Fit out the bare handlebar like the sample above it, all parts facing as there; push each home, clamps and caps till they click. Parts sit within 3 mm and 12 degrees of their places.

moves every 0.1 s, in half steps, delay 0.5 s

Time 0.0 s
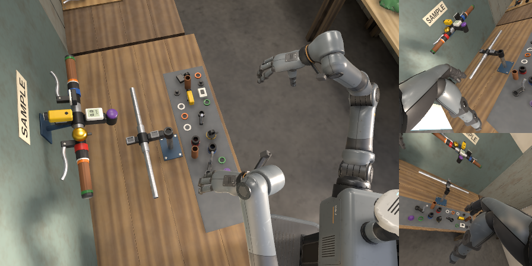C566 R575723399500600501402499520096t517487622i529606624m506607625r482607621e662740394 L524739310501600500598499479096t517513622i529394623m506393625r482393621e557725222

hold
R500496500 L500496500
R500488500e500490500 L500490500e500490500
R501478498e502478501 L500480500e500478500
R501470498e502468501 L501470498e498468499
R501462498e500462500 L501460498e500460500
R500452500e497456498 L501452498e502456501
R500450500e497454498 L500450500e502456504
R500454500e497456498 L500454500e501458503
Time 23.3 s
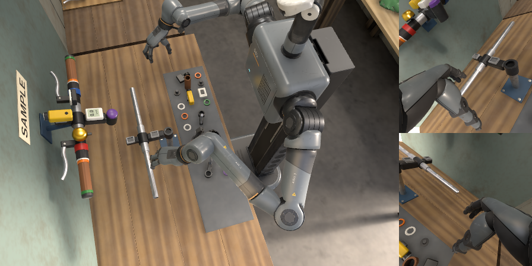C566 R466783473513598487409506459078t517501624i528595625m506595624r487540566e563751521 L480776344500600501599500486096t517513622i529394623m506393625r482393621e577746288

R546582524483496497500
R543576522485498498500
R535562520487498499500
R523542513491500500500
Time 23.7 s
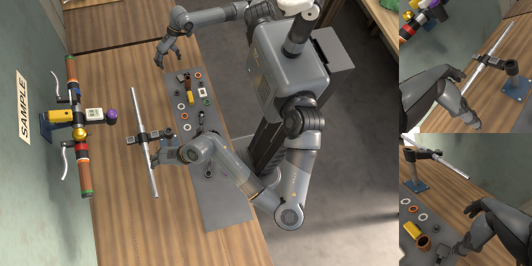C566 R476801478518596479412506453080t517499624i528595624m506595624r487540567e575754518 L480776344500600501599501486096t517513622i529394623m506393625r482393621e577746288

R514524508496500500500
R508512502
R502504501
R500500500
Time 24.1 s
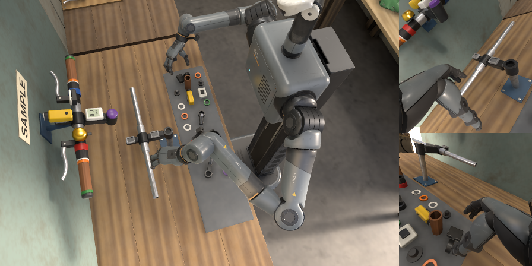C566 R486819483521592468413502450080t517498624i528595624m506595624r487540567e583756514 L480776344500600501599501486096t517513622i529394623m506393625r482393621e577746288

hold
hold
R501506498
R503512495
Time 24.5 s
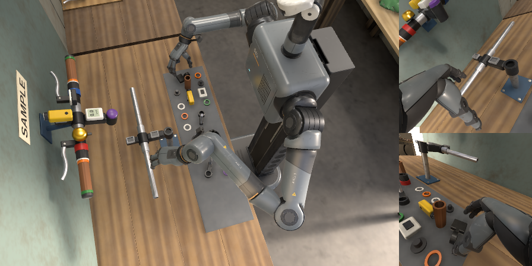C566 R489824484521591465413500450080t517498624i528595624m506595624r487540567e585758512 L480776344500600501599501486096t517513622i529394623m506393625r482393621e577746288

R504522489
R505530487499500502500
R507530488
R506526490
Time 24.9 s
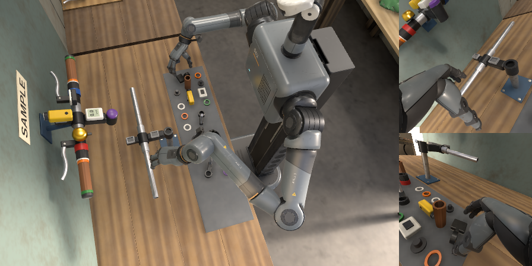C566 R489824484521591465413500450080t517498624i528595624m506595624r487540567e585758512 L480776344500600501599501486096t517513622i529394623m506393625r482393621e577746288

R505518491
R502508497
R501504498
hold
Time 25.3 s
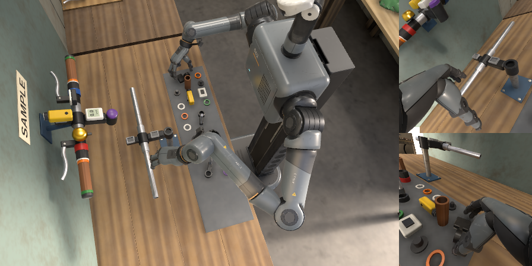C566 R490829482520591464413499450080t517498624i528595624m506595624r487540567e585759511 L480776344500600501599501486096t517513622i529394623m506393625r482393621e577746288

hold
Rt500503500i500496500m500497500
Rt500505500i499494500m500495500
Rt500505500i499494500m500495500
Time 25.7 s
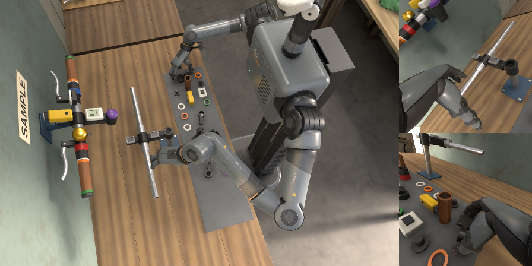C566 R491832480520591464413499450080t517498624i528595624m506595624r487540567e585761509 L480776344500600501599501486096t517513622i529394623m506393625r482393621e577746288

Rt500505500i499494500m500495500
Rt500505500i499494500m500495500
Rt500505500i499494500m500495500
Rt500499500i500499500m500495500
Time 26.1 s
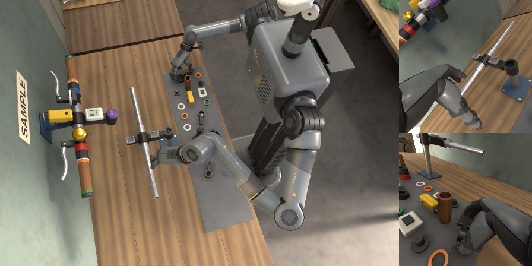C566 R491833480520591464413499450077t517500624i528593624m506594624r487540567e585761509 L480776344500600501599501486096t517513622i529394623m506393625r482393621e577746288

Rt501510500i500495500r500500499
Rt501521499i499491500m500493499r500500497
Rt502531497i499486499m500489498
R500498500r500500497
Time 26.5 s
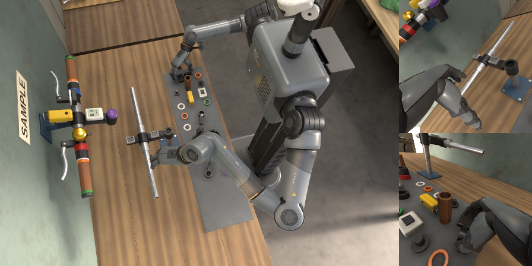C566 R491833480520591464413499450067t517504623i527587624m506588624r487540567e585761509 L480776344500600501599501486096t517513622i529394623m506393625r482393621e577746288

R500494500t502529497i499484499m500486498r500500497
R499490502r500500497
R498484503r500500497
R497478505
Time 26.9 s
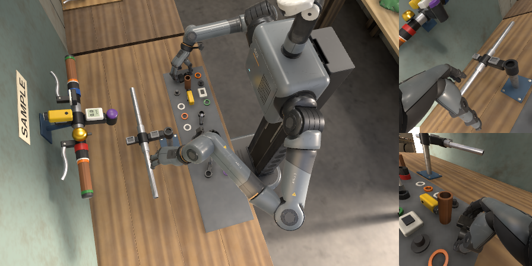C566 R491833480520591464413499450064t517506623i527586624m506587625r487540565e585761509 L480776344500600501599501486096t517513622i529394623m506393625r482393621e577746288

R494480510498502499500r500501497
R490486513
R488494514
R488500514r500501498
